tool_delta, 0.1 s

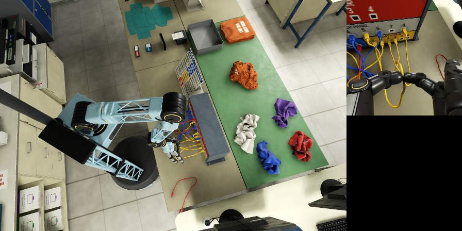R -29 1477 309, 60 80 -7, -3 -7 -100, 0, tips 0 -15 158, 30 102 174, 0 7 160, -30 94 176. Camera 1659, -5 93 37, 100 5 0

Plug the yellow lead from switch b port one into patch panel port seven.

R512502491498501501500t500515490i500506496m500477484r500500500
